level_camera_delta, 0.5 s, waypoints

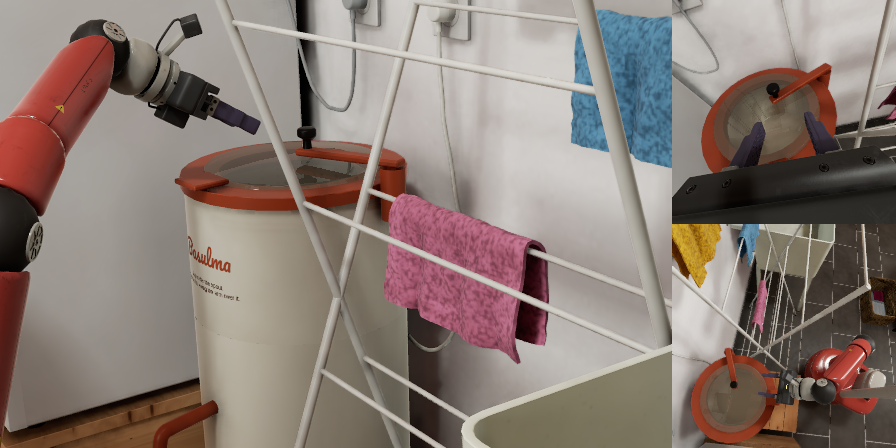R -146 321 1521, 73 53 43, 51 0 -86, 56. Camera 1215, -1 30 95, 100 4 0

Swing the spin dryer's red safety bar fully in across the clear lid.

done
